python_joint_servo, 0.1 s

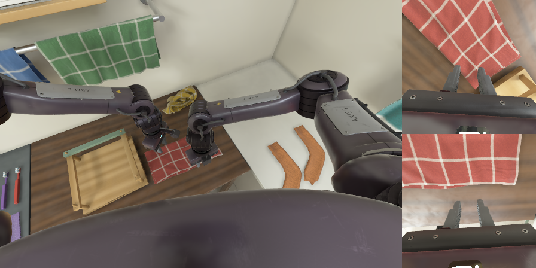R joints 73 21 -105 102 -74 -18 150, 356 -47 855, -3 -2 -100, 34 -94 1, 30. L joints 92 26 -124 97 -56 -1 42, 443 115 870, -1 -2 -100, -89 46 0, 32. Torso joints 812. Base. Head -8 60. Camera 122 -9 1505, 49 -7 -87, -14 -99 0
right.servo_j([1.275, 0.370, -1.829, 1.775, -1.287, -0.322, 2.621])
right.gripper.move(0.030)
left.servo_j([1.606, 0.452, -2.158, 1.695, -0.983, -0.023, 0.741])
left.gripper.move(0.032)
torso.move(0.812)
base.move(0.000, 0.000, 0.000)
head.move(-0.138, 1.049)

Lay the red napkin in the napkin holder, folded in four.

right.servo_j([1.266, 0.349, -1.830, 1.761, -1.281, -0.333, 2.628])
right.gripper.move(0.033)
left.servo_j([1.601, 0.403, -2.171, 1.648, -0.967, -0.009, 0.633])
left.gripper.move(0.033)
